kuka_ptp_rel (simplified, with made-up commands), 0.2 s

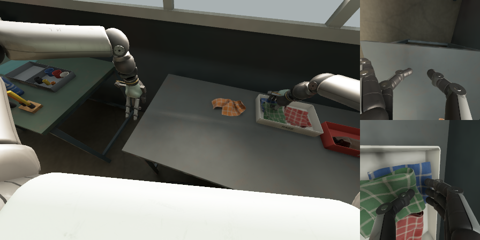R joints 94 57 -120 68 -39 -2 118, 697 -546 865, 49 -12 -87, 84 -19 50, 22, tips 0 -21 145, 23 19 147, 0 19 146, -23 19 147. L joints 113 41 -119 103 -72 13 -44, 537 249 954, 1 0 -100, 98 -22 1, 30, tips 0 25 145, 23 -101 131, 0 -23 147, -23 -102 129. Torso joints 729. Base. Head 5 56. Camera 126 5 1444, 55 5 -83, 9 -100 0

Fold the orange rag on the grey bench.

R: PTP_REL {A1 -0.10, A2 -0.31, A3 0.07, A4 -0.56, A5 -0.03, A6 0.27, A7 -0.08}
R: GRIP(22.4)
L: GRIP(30.6)
